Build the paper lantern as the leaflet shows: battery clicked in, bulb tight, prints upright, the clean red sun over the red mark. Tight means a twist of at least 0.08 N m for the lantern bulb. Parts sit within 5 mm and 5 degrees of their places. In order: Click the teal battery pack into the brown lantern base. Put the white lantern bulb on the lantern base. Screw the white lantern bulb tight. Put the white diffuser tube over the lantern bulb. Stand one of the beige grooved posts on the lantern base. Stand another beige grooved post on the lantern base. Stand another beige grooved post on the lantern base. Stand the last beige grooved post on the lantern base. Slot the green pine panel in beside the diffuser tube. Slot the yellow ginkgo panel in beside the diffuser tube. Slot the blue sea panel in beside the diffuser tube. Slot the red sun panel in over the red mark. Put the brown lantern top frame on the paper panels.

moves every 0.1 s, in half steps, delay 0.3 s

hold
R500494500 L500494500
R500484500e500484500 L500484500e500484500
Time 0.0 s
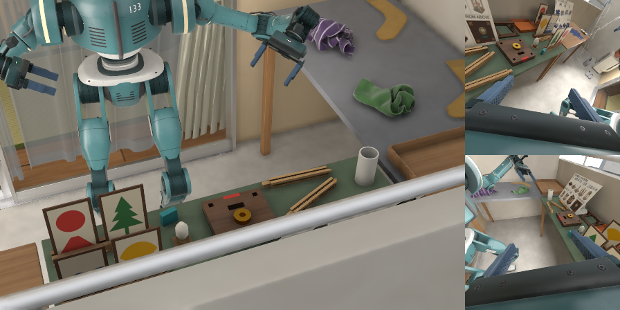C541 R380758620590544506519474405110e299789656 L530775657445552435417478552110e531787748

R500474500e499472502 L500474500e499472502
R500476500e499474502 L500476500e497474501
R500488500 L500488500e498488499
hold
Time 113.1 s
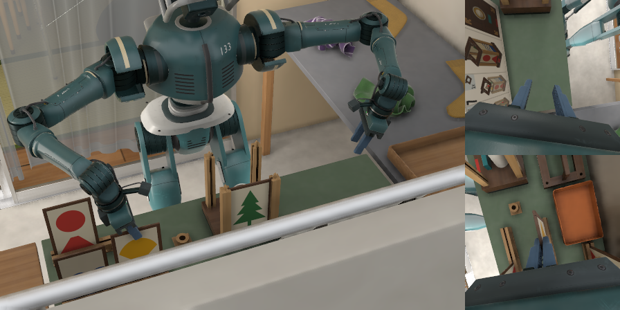C541 R446793515531595508533497406004e375749564 L590797600466594500498500600042e607746676

R531416542499532504500e507464498
R538420551499532502500e510462497
R543426555499532502500e516466493
R544432558499532502500e523464490
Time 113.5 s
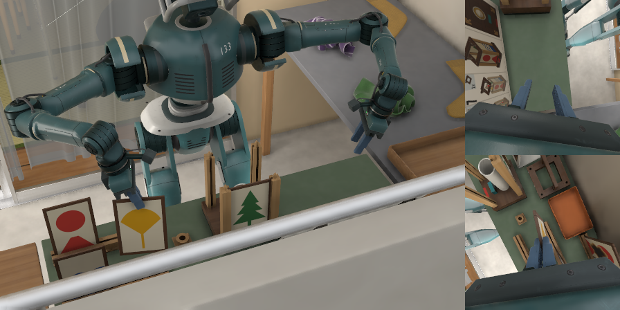C541 R450772521531595499512495401004e375743565 L590798600466594500498500600042e607746676

R548438559500534500500e530460488
R554442561500534500500e537456486
R556446560500534500500e546452486
R561450560500534500500e553448486
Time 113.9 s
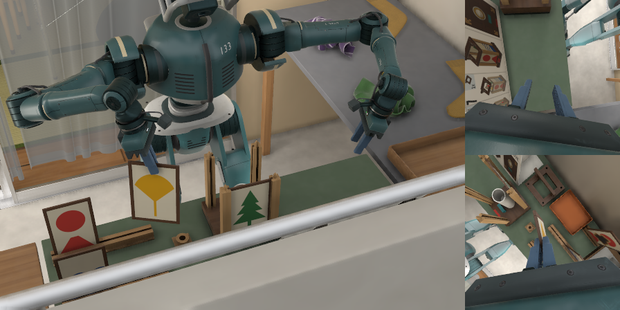C541 R459756533528596490487494401004e378735563 L590798600466594500498500600042e607745676

R565454559500536500500e563444488
R570458557498536499500e570442491
R572464553499536497500e574442496
R576470548499536497500e580442503
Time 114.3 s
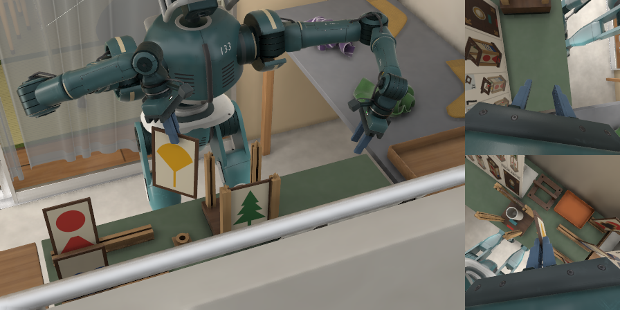C541 R472745547524596483462493408004e388724560 L590797600466594500498500600042e607746676

R580474548499536497500
R583478545500534496500
R587484540500534496500
R591490537501536496500
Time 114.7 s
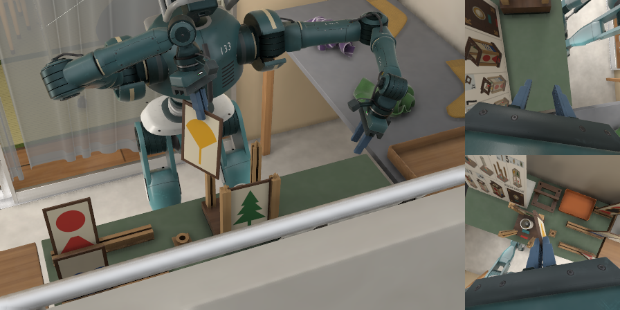C541 R488737558519595476438493422004e405711560 L590798600466594500498500600042e607745676

R592496533502536494500
R592504529500534494500
R583514523500532494500
R564522516500528494500
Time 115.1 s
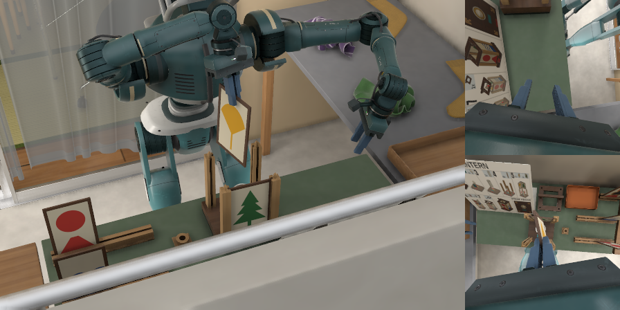C541 R508734567514595472419495441004e426701564 L590797600466594500498500600042e607746676

R541526509500522494500
R518518503501514496500
R504510500
R500506500501502498500
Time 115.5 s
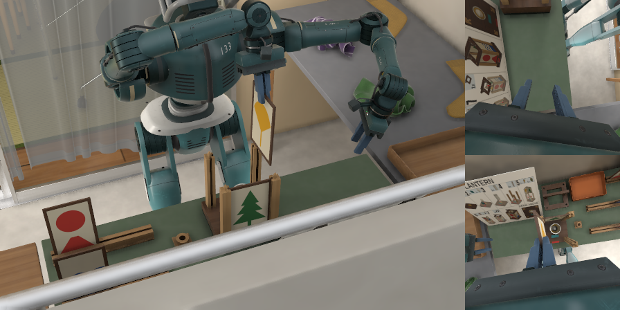C541 R524738572511594469408498461004e445698570 L591798600466594500498500600042e607746676

R500502500
hold
hold
R500500500
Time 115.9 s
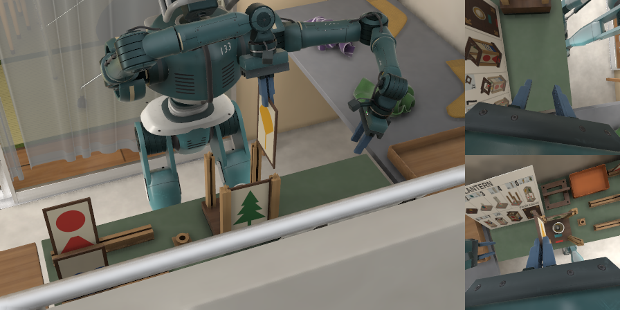C541 R525740572512594469406500466004e447699570 L590797600466594500498500600042e607746676

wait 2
R500504496
R500508494
R500514496499502502500
R501516498
R500516500500500500500
R500512500
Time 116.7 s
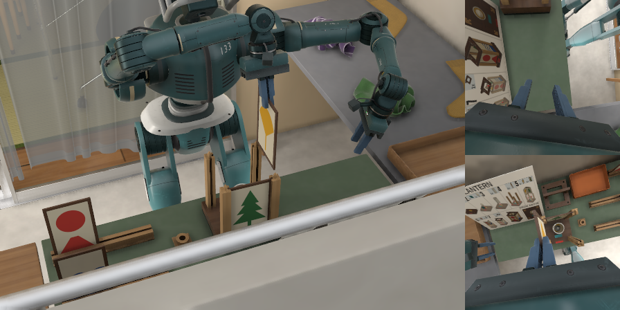C541 R526741572512594469406500466004e447700570 L590797600466594500498500600042e607746676

R500506500
R500502500
hold
hold
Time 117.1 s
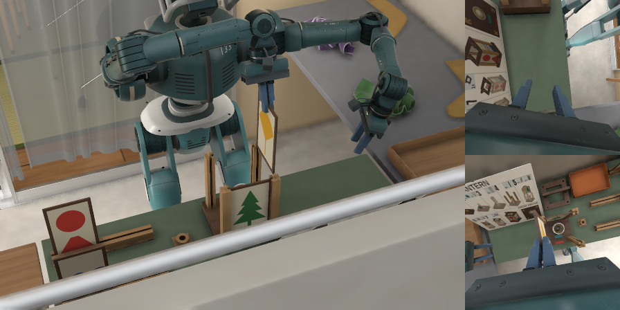C541 R525744571511594469406500466004e447701569 L590797600466594500498500600042e607746676

R500500500
R502502501
R503506499
R501508498
R500508500
R500508500
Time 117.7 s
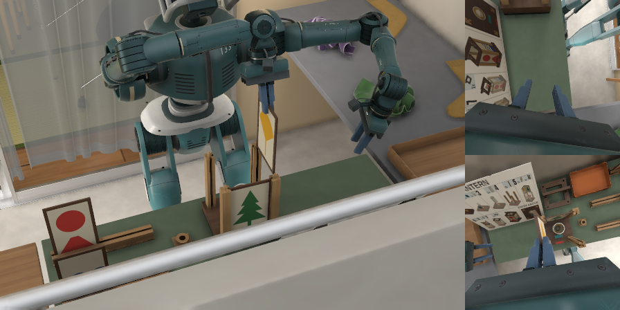C541 R526745572511594469406500466004e447701569 L590797600466594500498500600042e607746676

R500508500
hold
hold
hold
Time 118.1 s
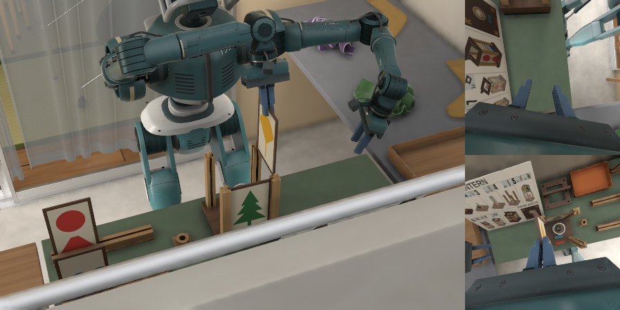C541 R526747571511594469406500466004e447701568 L590797600466594500498500600042e607746676

R500522500
R500548500
R501568498e502516488
R501580498
R500584500
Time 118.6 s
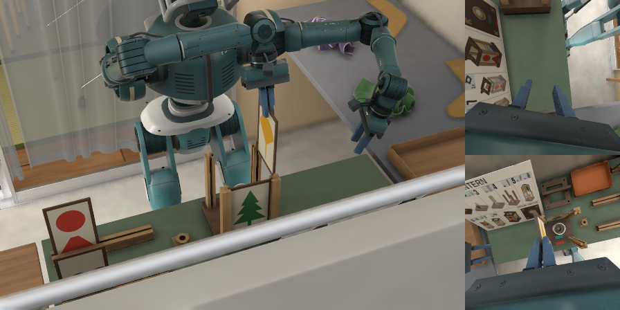C541 R526749571511594469406500466004e447702568 L590797600466594500498500600042e607746676

R498586499
R498584499
R500584500
R500582500
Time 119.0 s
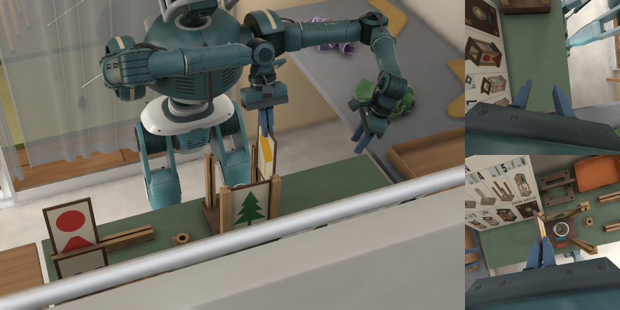C541 R526765571511595469406500466004e448707564 L590797600466594500498500600042e607746676

R500576500
R498556499
R500534500
R500516500
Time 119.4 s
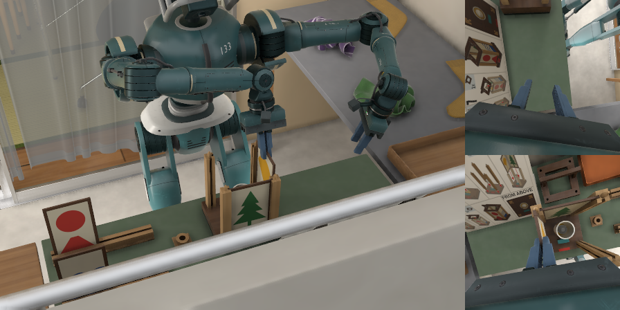C541 R526784571511595469406500466004e451715561 L590797600466594500498500600042e607746676

hold
hold
hold
R500500500500500500500
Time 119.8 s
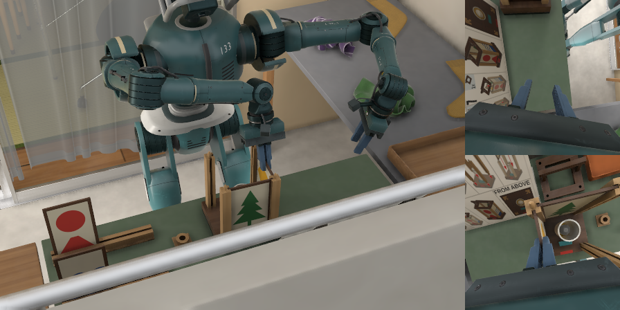C541 R526792572512594469406500466004e453718560 L590797600466594500498500600042e607746676

hold
hold
hold
R501500498500500500518
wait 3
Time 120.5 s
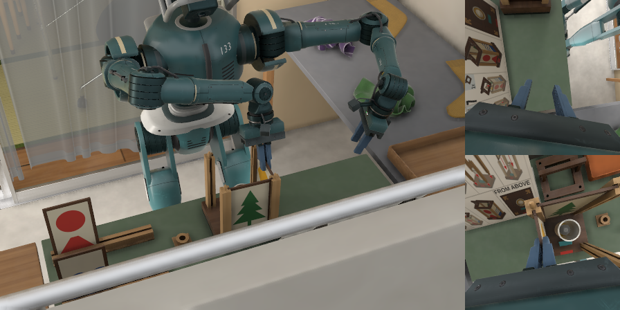C541 R526792572512594469406500466004e453718560 L590797600466594500498500600042e607746676

hold
hold
R496486499500502500500
R491450496500508500500
R474428490501516498510
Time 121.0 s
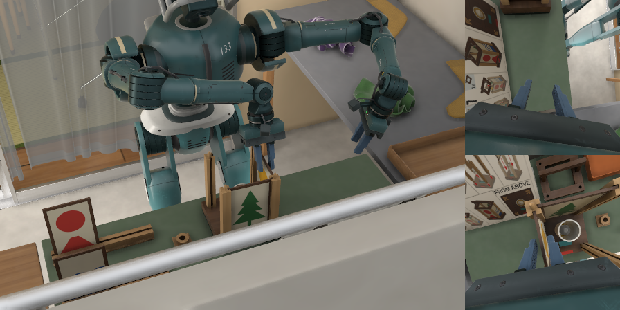C541 R526792572512594469406500466022e453718560 L590797600466594500498500600042e607746676

R443442476501524496500
R418468462501532496500
R408484454501534496500
R407492453501532496500
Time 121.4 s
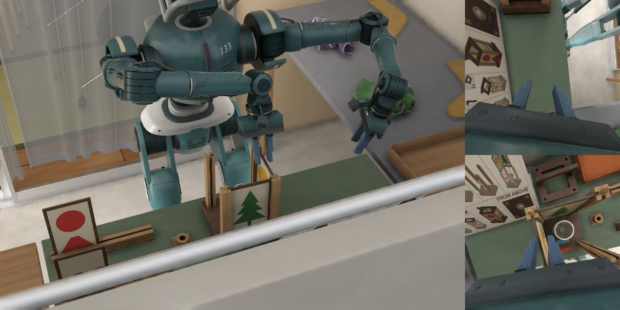C541 R523783570510594468404501472022e449714560 L591797600466594500498500600042e607746676

R405496453503532497500
R405500451503532499500e411502498
R409504448502530501500e415504504
R409504448502532501500
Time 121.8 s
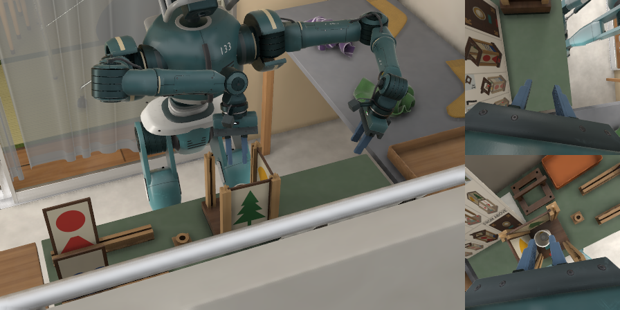C541 R504778561506594467400505496031e430711557 L590798600466594500498500600042e607746676

R408506445502532501500
R408506443502532501500
R410508444502532501500
R413508443502532501500
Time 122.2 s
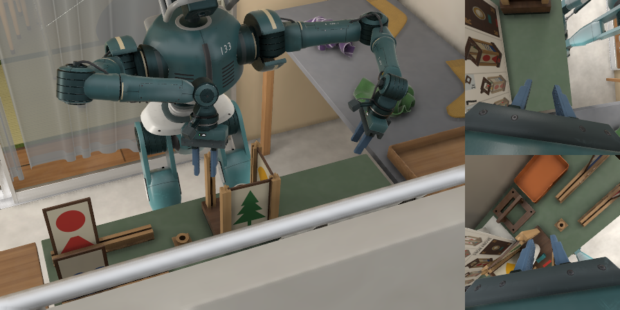C541 R483779549499595468402505520032e410713557 L590798600466594500498500600042e607746676

R413510441503532503500e444518517
R413510441503532503500e452516518
R416508440501532503500e459516517
R414510439500534504500
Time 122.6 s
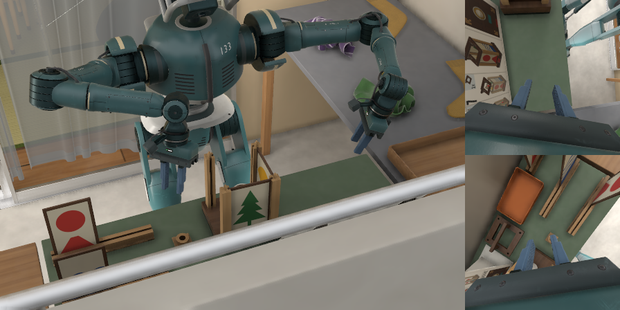C541 R464780537492595471410505543032e393719560 L590797600466594500498500600042e607746676

R415510437500534504500
R417512438502534505500
R417510438502536507500
R417510436500536506500
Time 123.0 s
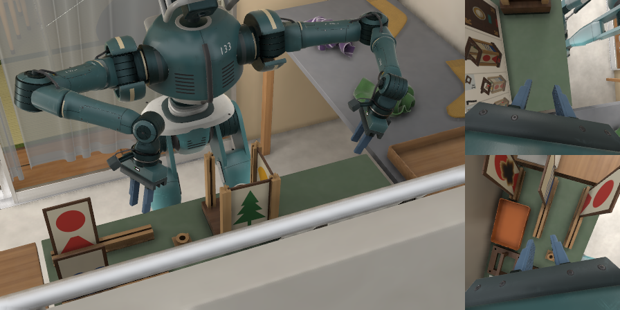C541 R444782523483596476424502565032e384723564 L590797600466594500498500600042e607746676

R419512437500534506500
R426512442500532506500e510504491
R440512451500528506500e514500491
R460508465498520506500
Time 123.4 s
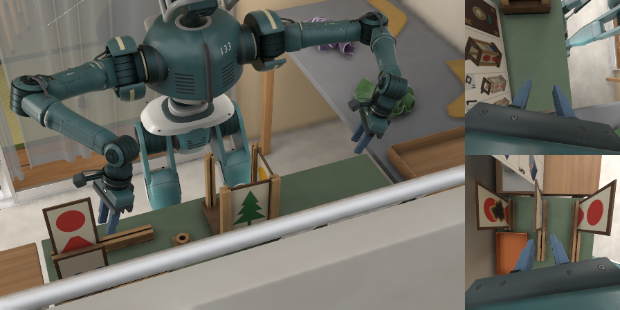C541 R426785509473595484444498583032e381727564 L590797600466594500498500600042e607746676

R482506485
R497502497
hold
hold
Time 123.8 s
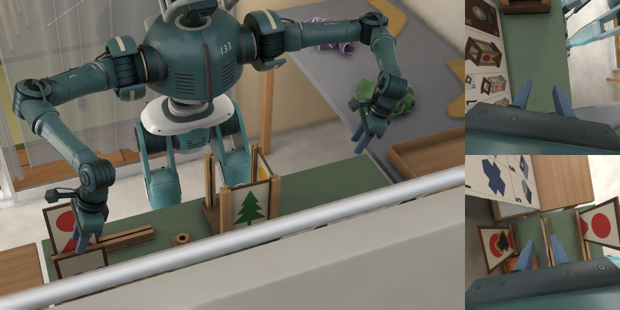C541 R412787498466594490463496593032e383728562 L590798600466594500498500600042e607746676

hold
R499524502
R498548506500502500500
R497554503
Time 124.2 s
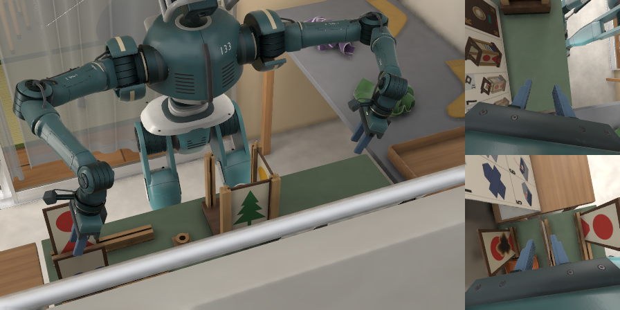C541 R412788498466593490463497593032e383728562 L590797600466594500498500600042e607746676

R499544502
R500526500
R500508500
hold
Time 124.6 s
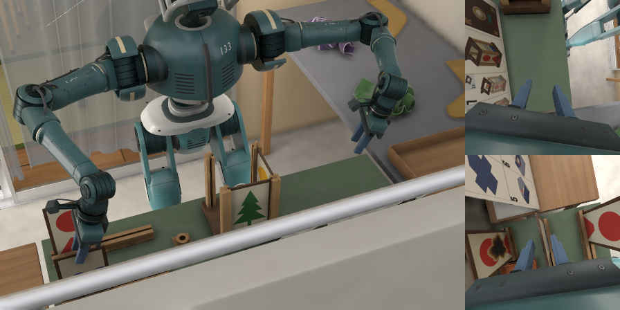C541 R412797498466593490464497593032e383731561 L590797600466594500498500600042e607746676

R500498500500500500468
hold
R500500500
hold
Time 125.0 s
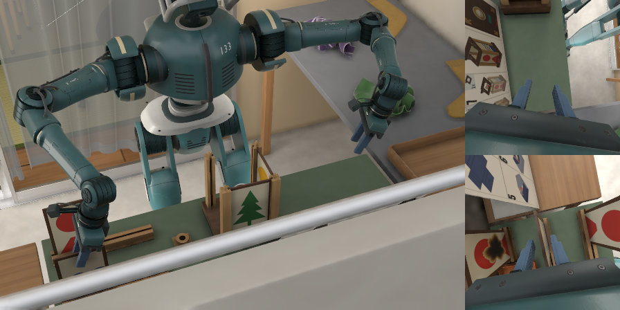C541 R412799498466593490464497593031e383732561 L590797600466594500498500600042e607746676

hold
hold
hold
hold
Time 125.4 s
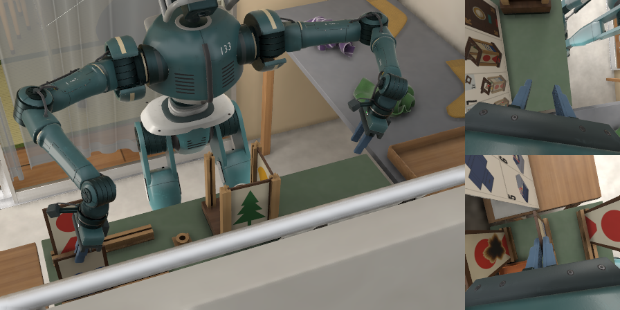C541 R412799498466593490464497593004e383732561 L590797600466594500498500600042e607746676

R507468509501494498500
R518436520501486496500
R535436537501476496500
R551452552501468496500
R558460556501464496500e487480517
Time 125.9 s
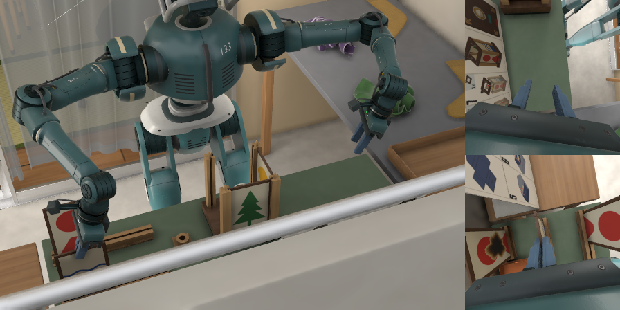C541 R413794500467594489461497592004e382731562 L590798600466594500498500600042e607746676

R562458556501464496500e492476514
R566454557500464496500
R568450558500464496500
R570450557500464496500
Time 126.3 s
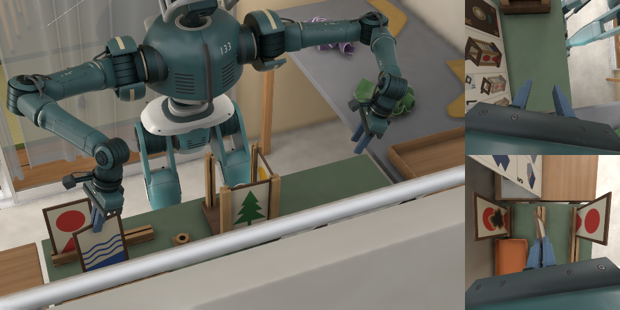C541 R424783511473595482440498580004e378727566 L590797600466594500498500600042e607746676

R573448556501464496500
R574446554501464498500e524466499
R574446554499464497500e528462500
R578446554497462497500e532462500
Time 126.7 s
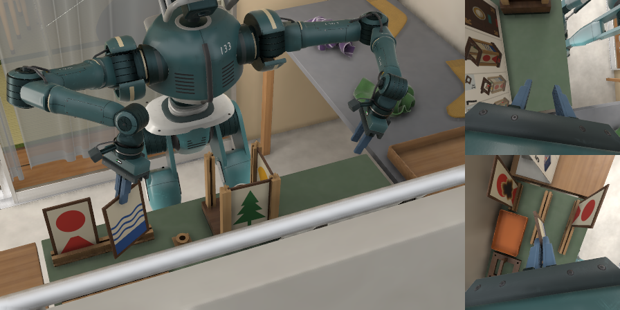C541 R439772524482595475420500560004e379723567 L590797600466594500498500600042e607745676

R577446551499464497500e537462497
R577446551499464497500e542462497
R577448551499464497500e546464498
R576450548498464499500e548464499
